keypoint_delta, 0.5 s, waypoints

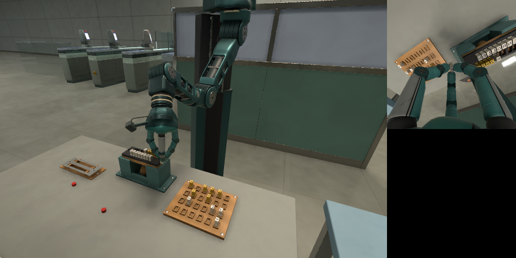R -90 332 502, -3 100 1, -9 -1 100, 9, tips 0 -13 152, 11 7 152, -11 6 153. Base. Camera 486, 1 43 90, 100 -2 0

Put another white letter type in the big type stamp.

R428495576506500508508501490t500503499i496497498m505497498 B500500500
